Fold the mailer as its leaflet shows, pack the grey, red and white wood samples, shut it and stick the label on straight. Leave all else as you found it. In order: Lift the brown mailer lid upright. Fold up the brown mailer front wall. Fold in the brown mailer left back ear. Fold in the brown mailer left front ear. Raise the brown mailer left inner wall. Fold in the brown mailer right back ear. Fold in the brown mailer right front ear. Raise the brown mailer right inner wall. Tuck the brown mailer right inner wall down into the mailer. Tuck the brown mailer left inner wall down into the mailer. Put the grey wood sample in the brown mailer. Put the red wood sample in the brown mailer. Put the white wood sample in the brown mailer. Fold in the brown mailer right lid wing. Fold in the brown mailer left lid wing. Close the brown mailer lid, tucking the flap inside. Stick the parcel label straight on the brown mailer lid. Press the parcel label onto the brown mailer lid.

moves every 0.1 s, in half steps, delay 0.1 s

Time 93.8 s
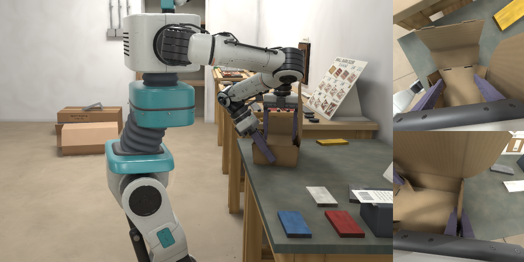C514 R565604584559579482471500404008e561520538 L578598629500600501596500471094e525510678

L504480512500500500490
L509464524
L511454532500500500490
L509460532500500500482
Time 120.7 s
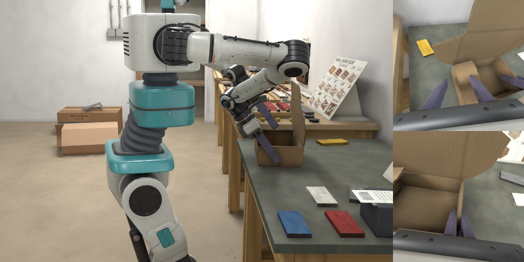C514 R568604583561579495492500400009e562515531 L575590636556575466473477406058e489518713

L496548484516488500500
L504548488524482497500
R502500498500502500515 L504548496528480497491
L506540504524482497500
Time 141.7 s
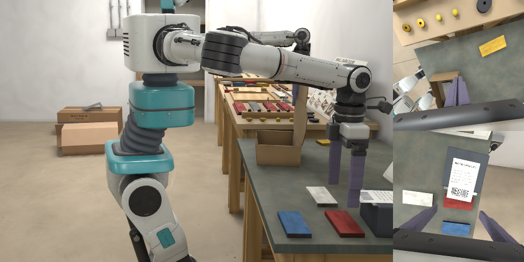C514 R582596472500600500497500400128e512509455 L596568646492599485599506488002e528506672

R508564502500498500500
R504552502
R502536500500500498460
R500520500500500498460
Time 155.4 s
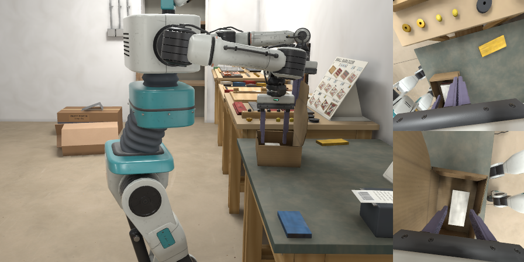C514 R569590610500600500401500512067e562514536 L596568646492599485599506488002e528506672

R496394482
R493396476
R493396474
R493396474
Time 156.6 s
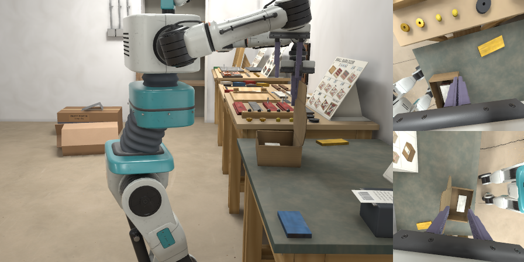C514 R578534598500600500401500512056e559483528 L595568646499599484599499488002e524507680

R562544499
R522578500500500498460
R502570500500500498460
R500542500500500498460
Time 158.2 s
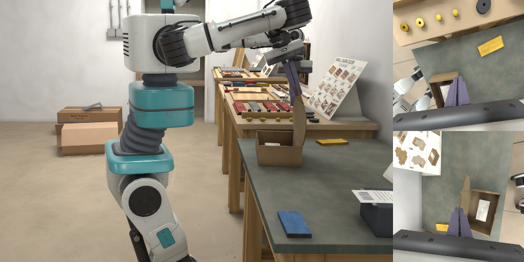C514 R585550598543590495410543511002e559483527 L594568647499599484599499488002e524507681

R494512502495500462500
R494512502493500462500
R494514502495502464500
R494514502495502464500
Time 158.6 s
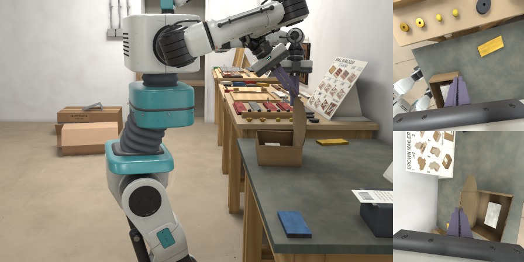C514 R583551598570571492429570509002e558482535 L594568647499599484599499488002e524507680

R496514502495502464500
R496514502495502464500e482494574
R496516502493502466500e470480585
R494516502493502470540e464482587
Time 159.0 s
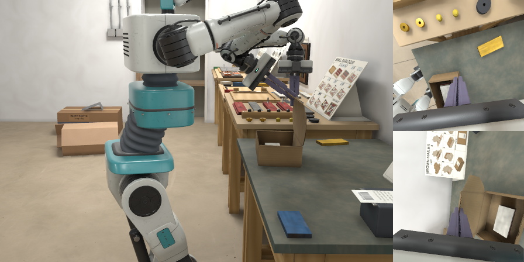C514 R582553598587548490452588506002e554480550 L594568647499599484599499488002e524507680

R490518502498502488540e477492551
R484520502500502510540
R478526504500500522540
R478522502503500524525
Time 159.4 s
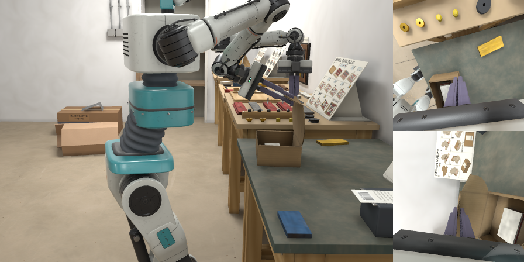C514 R579555599588546489454589506029e552479556 L594568647499599484599499488002e524507681

R480518502503500528500
R486520500503500534500
R490522500505500538500
R492524498505500540500
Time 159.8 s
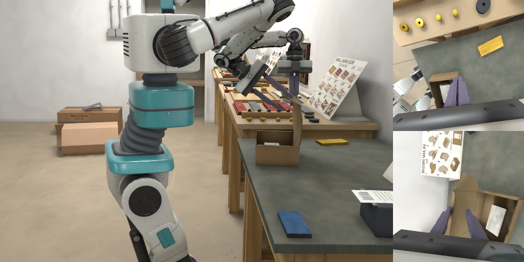C514 R576559600574566491434575508045e555478547 L594568646499599484599499488002e524507681

R496526498503500540500
R494520498503500540505
R474488495505500540500
R454460489505500536500
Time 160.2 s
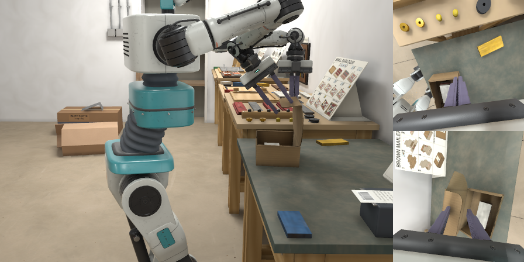C514 R573560599553585494416553510050e558479535 L594568646499599484599499488002e524507681

R458458483505500528500
R475472475504500520500
R497484450510498520500
R512488424518494522500
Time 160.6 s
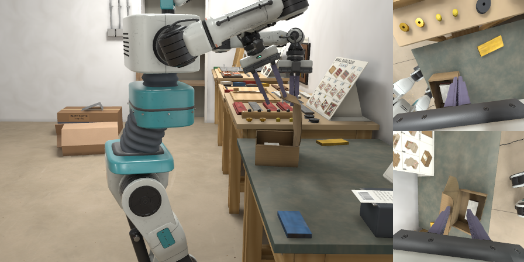C514 R567553593537593499408537511050e557478521 L594568646499599484599499488002e524507680

R518492410523494523500
R522494411523496523500e459540349
R534498425517496524500e459536389
R549504439509498526500
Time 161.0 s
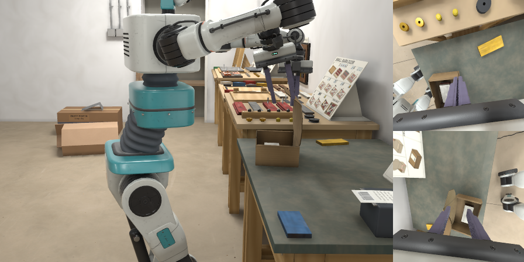C514 R571551576523596515403521512050e550487489 L594568646498599484599500488002e524507680

R565512453501500528500
R569516464495500528500
R546510481494500518500
R516504496
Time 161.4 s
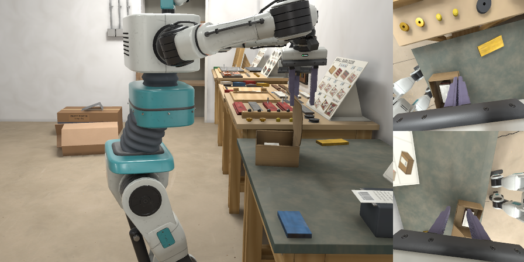C514 R584554567501599515401499512050e551491489 L595568646498599484599500488002e524506680

R502500500500500498500
hold
hold
R500520504
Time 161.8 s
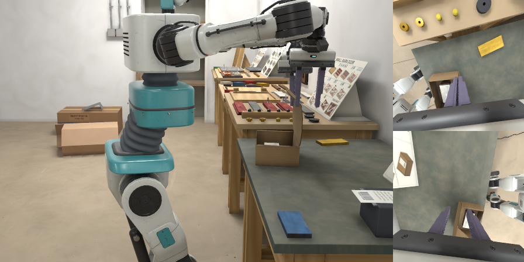C514 R585554567502599515401500512050e551491489 L594568646498599484599500488002e524506680

R500542508
R502550510
R502546510500502500460
R502538506500502500460
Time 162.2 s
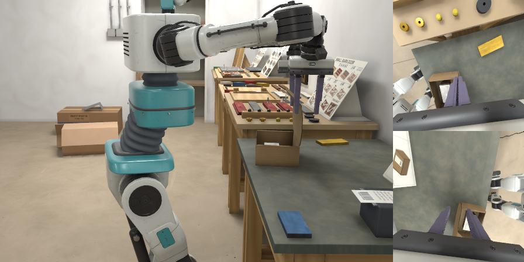C514 R585562568502599515401500512050e552495490 L594568646498599484599500488002e524506680

R500528504500500498460
R500518504
R500510504500500500500
R500506502500500502467
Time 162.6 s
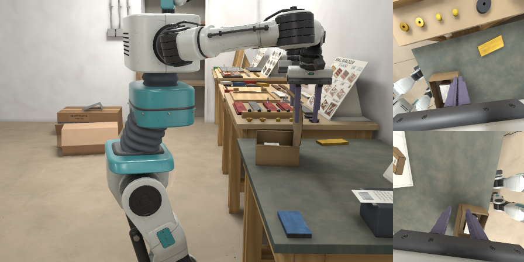C514 R585568569503599515401501512022e553497491 L594568646498599484599500488002e524506680

R500504500500502500500 L498504502502498502500
R494502502500516500500 L492504500500484502500
R488502504500532500500e498490500 L486504500500468500500
R484502506500538500500e496488496 L482504498500462500500
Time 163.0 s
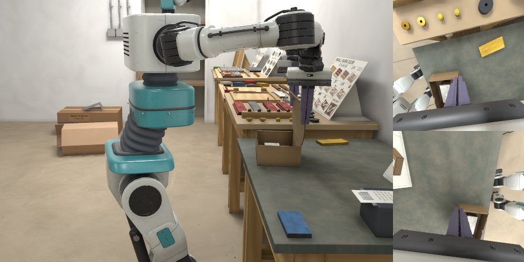C514 R584568570503599515402500521002e552496490 L593568647500599484600500496002e522507684

R482502506500540500500 L482504498500462502500
R484502508500540500500 L482504496500460502500
R486500510500540502500 L482504494500460502500
R486500510500540502500 L482504492500460502500
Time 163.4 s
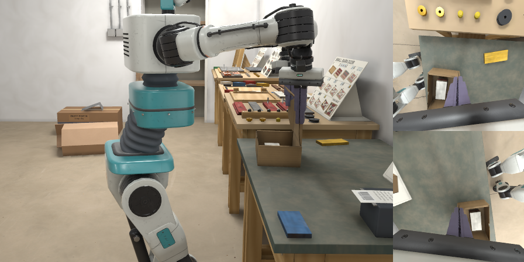C514 R580568571509599513414501552002e552495491 L589568646505599485596499529002e518507690

R486500512500540502500 L482504492500460502500
R486500512500538502500 L482504490500460502500
R486500512500538502500 L484502490500460502500
R488500514500540502500 L484502488500462502500
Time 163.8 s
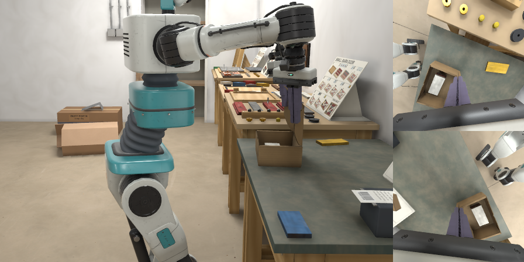C514 R577568573512599511430501572002e554493493 L586568645509599486585499553002e516507694

R488500516500540502500e509484524 L486502486500462502500
R488500516500538502500 L486502486500460502500
R490500516500538502500 L486502484500460502500
R492500516500540502500 L488502484500462502500
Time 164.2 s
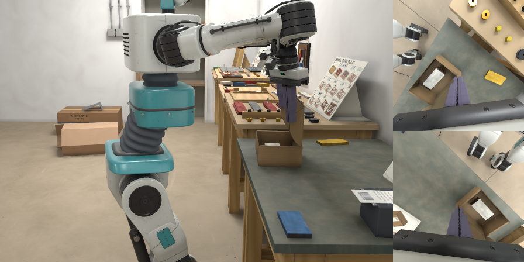C514 R575568577515599507458500591002e556491499 L583568642513599490563500578002e515506695

R494500518500540502500 L490502484500462502500
R494500518500538500500 L490502482500462502500
R494500518500538500500 L492502482500462502500
R498500518500538502500 L492502482500462502500
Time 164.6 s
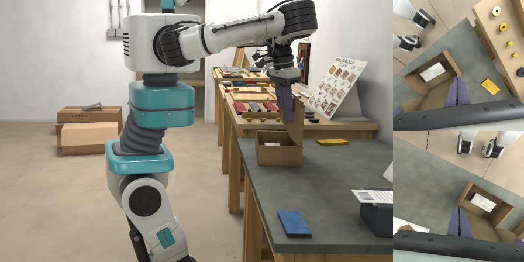C514 R573568581516599502486500599002e558490506 L581568638515599494538500593002e515506694

R500500518500538502500 L494502482500462502500
R498502518500538500500 L494504480500462500500
R494504516500536496500 L492506482498464496500
R484510512500522482500 L484514490496478484500
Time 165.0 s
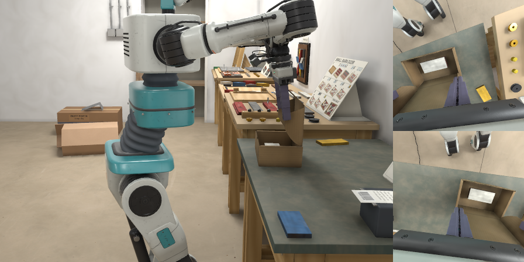C514 R573569585518598497515500599002e559489513 L579568635518598498510500600002e517505692

R476518507497508470500 L476522499495494472500
R472522505495500464500e503486546 L472526503495500466500
R474524503495500464500e501486562 L474528505495500464500
R476528503495500464500e504498574 L476530503495500466500
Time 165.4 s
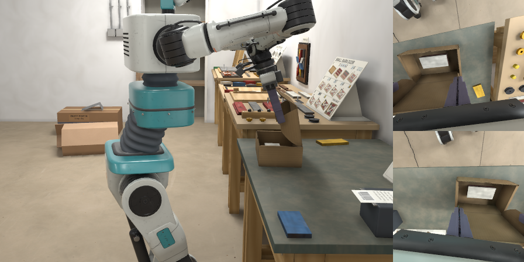C514 R568573586543590494517498598002e560486523 L574573635544590496507501600002e507510703

R478528502495500464500 L478532502495500466500
R480528502495500466500 L480532502495500468500
R484524502495500472500 L482528502497500472500
R490514502498502484500 L490516500498500486500e482518508
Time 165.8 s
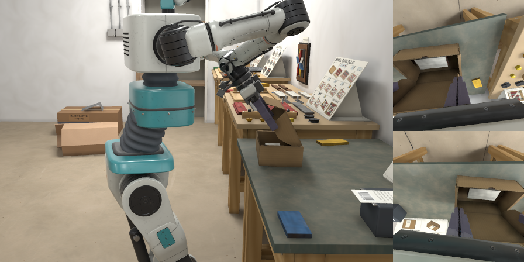C514 R563579586565576491517498599002e560490541 L569579635566575493508503600002e497519709

hold
hold
R502500500500500500500
L500504500
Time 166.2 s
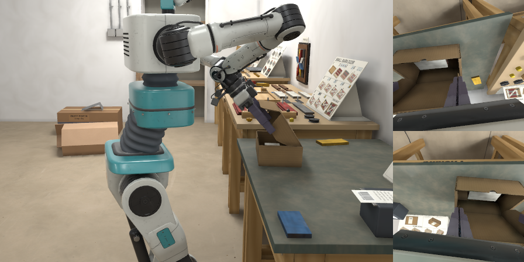C514 R563580586566575491517497598002e560491543 L569579635567574493508503600002e496519710

R500500500500500500512
hold
hold
hold
R498496502
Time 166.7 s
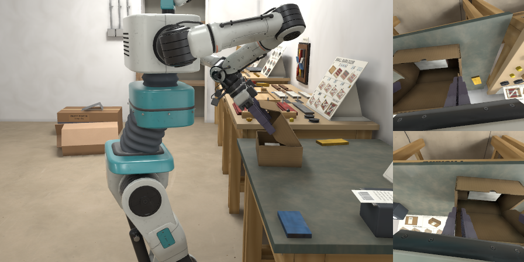C514 R563580586566575491517497598014e560491543 L569579635567574493508503600002e496519710

R480476502498498500500
R464458499498496502500
R464462483492488508500
R473476467486480516500e497464456
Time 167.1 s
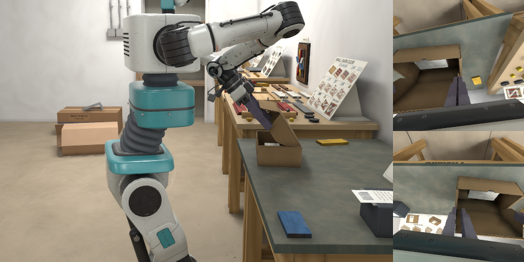C514 R557573585564576492513500599014e559487542 L569579635567574492508503600002e496519710

R481484460482476518500
R485484464482474516530
R490476480482472514500
R496470498482472512500
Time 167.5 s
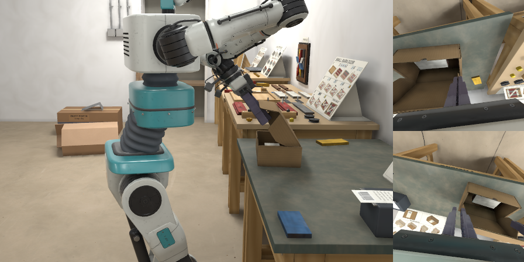C514 R554569578557582493495512599014e558480530 L569579635567574492508503600002e496519710

R500466510480470508500
R500464516480470506500
R502462518482470506500
R502464518482470506500
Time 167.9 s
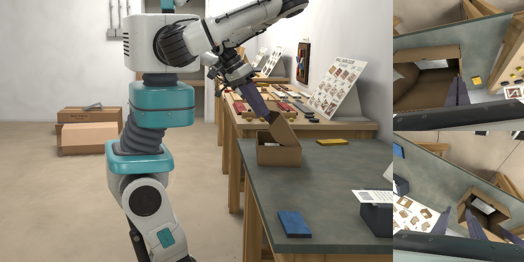C514 R553562581553585494472525593044e556474527 L569579635567574492508503600002e496519710

R502464518482470506500
R504468520482470506508
R511476524482470506500
R513484528484468506500
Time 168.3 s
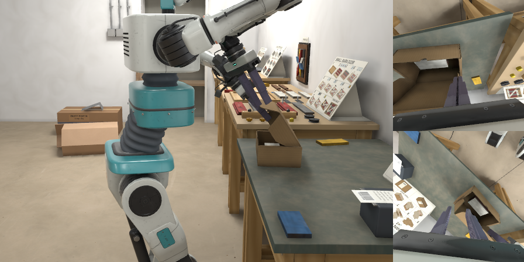C514 R554554585550586494451534580044e554471527 L569579635567574492508503600002e496519710

R517492532484468506500e498496508
R521498536484468508500
R521502538486468508500
R521502536486468508500
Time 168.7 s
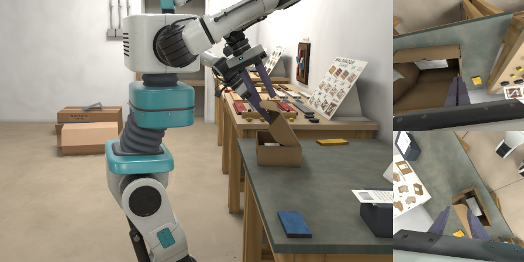C514 R558553593545589495429539558052e554472529 L569579635567574492508503600002e496519710

R521502536486468506500
R521500538486468506500
R521502538486468506500
R521502536486468508500
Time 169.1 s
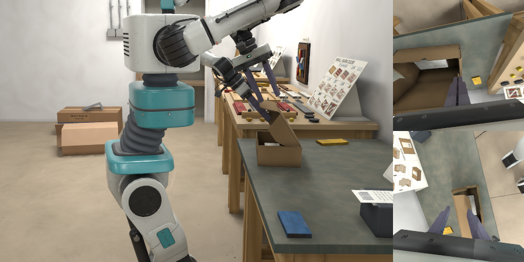C514 R563553601541591495416540535052e555474534 L569579635567574492508503600002e496519710

R521502536486466508500
R521506534486468506500
R513522524492480504500
R506534510496492502500 L500504500500500502512
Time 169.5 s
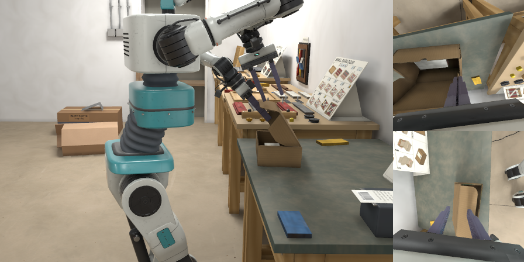C514 R567555608537593495408538513052e556477539 L569579635567574492508503600002e496519710

R502526502
hold
hold
hold
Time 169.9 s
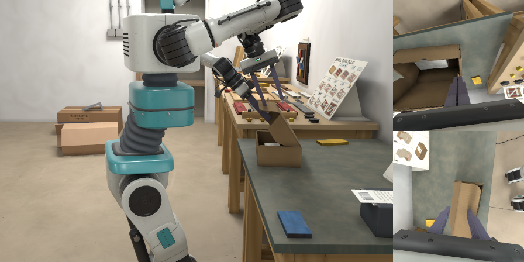C514 R567558608537593495408537512052e557479540 L569580635567574492508503600014e496520710

hold
L498492500
L482474502
L468458511502502504500
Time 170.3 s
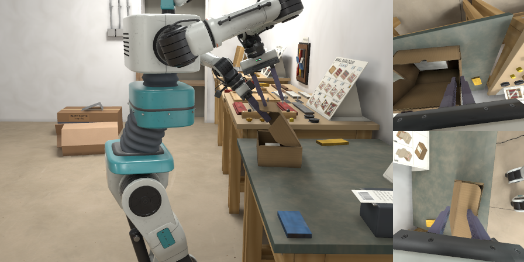C514 R567558608537593495408538512051e557479540 L567578636566574492508503600014e495519710

L473464533506506516500
L489478554509508528516
L505488552507510530500
L519496538503510528500
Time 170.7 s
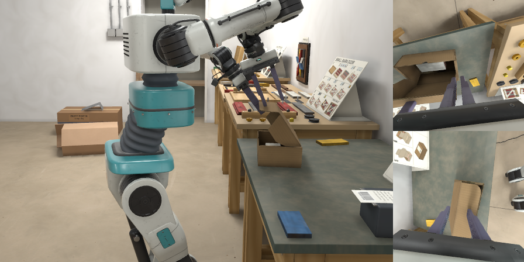C514 R567558608537593495408538512052e557479540 L564572645553584493514500599014e490510714

Re500500500 L548504521499510530500e534476483
L576510510493510532500e563484467
L586512504491510532500
L586514502489508532540
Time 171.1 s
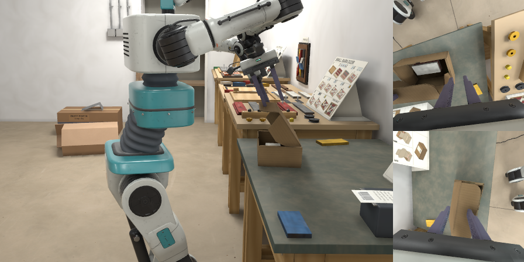C514 R567558608537593495408538512052e557479540 L576573648534593487520506598030e501507707

L578518492489506530540
L572522480491506526539
L555532459492502522500
L534544431496498518500
